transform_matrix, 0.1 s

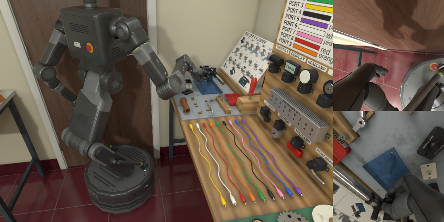R 492 -425 921, 89 -45 -7, -4 8 -100, 2, tips 15 34 125, 16 60 126, 6 42 66, -9 39 58, -21 39 54. L -70 257 531, -11 -55 -83, 5 -84 54, 96, tips 15 12 123, 21 -106 124, 4 -106 125, -13 -107 122, -28 -104 102. Base. Camera -747 -974 1484, 69 49 -54, 58 -82 0
right matrix: -0.458 -0.035 0.888 0.492 -0.887 0.081 -0.455 -0.425 -0.056 -0.996 -0.068 0.921; gripper: 0.002; thumb: 0.015 0.034 0.125; index: 0.016 0.060 0.126; middle: 0.006 0.042 0.066; ring: -0.009 0.039 0.058; little: -0.021 0.039 0.054
left matrix: 0.993 0.052 -0.108 -0.070 -0.016 -0.837 -0.546 0.257 -0.119 0.544 -0.831 0.531; gripper: 0.096; thumb: 0.015 0.012 0.123; index: 0.021 -0.106 0.124; middle: 0.004 -0.106 0.125; ring: -0.013 -0.107 0.122; little: -0.028 -0.104 0.102
base: 0.000 0.000 0.000

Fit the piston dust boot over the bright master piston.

right matrix: -0.459 -0.035 0.888 0.497 -0.887 0.081 -0.455 -0.420 -0.056 -0.996 -0.068 0.922; gripper: 0.000; thumb: 0.015 0.039 0.123; index: 0.017 0.055 0.125; middle: 0.006 0.041 0.065; ring: -0.010 0.038 0.058; little: -0.021 0.038 0.055
left matrix: 0.993 0.052 -0.108 -0.070 -0.016 -0.837 -0.547 0.258 -0.119 0.544 -0.830 0.531
